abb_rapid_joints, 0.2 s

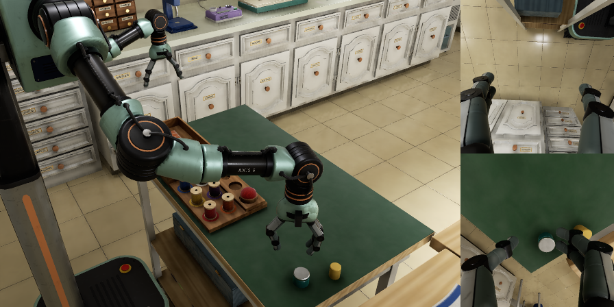R joints -2 60 70 62 -79 19, 380 -635 82, -1 0 -100, 80 -59 -1, 57, tips 0 -38 145, 12 36 146, -12 37 146. L joints 18 17 91 17 -109 0, 505 337 115, 0 1 -100, -100 0 0, 126, tips 0 75 145, 12 -74 147, -12 -74 146. Torso joints 824. Base. Camera -117 -1169 827, 44 71 -56, 84 -54 -2
T_ROB_R: MoveAbsJ [-1.7,60.3,69.9,62.3,-78.8,18.7], vmax, fine, tool0;
T_ROB_R: g_MoveTo 57.4;
T_ROB_R: Set_thumb [0.0,-38.0,145.5];
T_ROB_R: Set_index [11.5,36.4,146.3];
T_ROB_R: Set_middle [-11.5,36.5,146.5];
T_ROB_L: MoveAbsJ [18.5,16.8,91.1,16.6,-109.4,0.3], vmax, fine, tool0;
T_ROB_L: g_MoveTo 126.1;
T_ROB_L: Set_thumb [0.0,75.1,145.4];
T_ROB_L: Set_index [11.5,-73.6,147.1];
T_ROB_L: Set_middle [-11.5,-74.0,146.3];
Set_torso [823.6];
Set_base [0.0,0.0,0.0];

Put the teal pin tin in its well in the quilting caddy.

T_ROB_R: MoveAbsJ [1.5,59.0,62.7,61.2,-77.7,9.9], vmax, fine, tool0;
T_ROB_R: g_MoveTo 58.1;
T_ROB_R: Set_thumb [0.0,-38.3,145.5];
T_ROB_R: Set_index [11.5,37.2,146.4];
T_ROB_R: Set_middle [-11.5,36.9,146.5];
T_ROB_L: Set_thumb [0.0,75.2,145.3];
T_ROB_L: Set_index [11.5,-73.5,147.2];
T_ROB_L: Set_middle [-11.5,-73.9,146.4];
Set_base [-0.1,-0.1,0.0];
